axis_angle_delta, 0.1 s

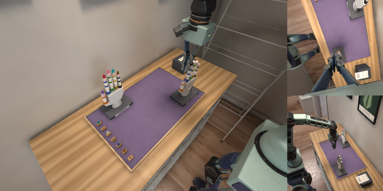R 440 -58 287, 1 0 -100, 100 -4 1, 1. Base. Camera 219 416 658, 47 -47 -75, -71 -71 0

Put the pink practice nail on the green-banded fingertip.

position: 0.5 -4.7 2.4; rotation: -0.12 0.72 -0.69 0.7; gripper: 0.0
base: 0.0 0.0 0.0
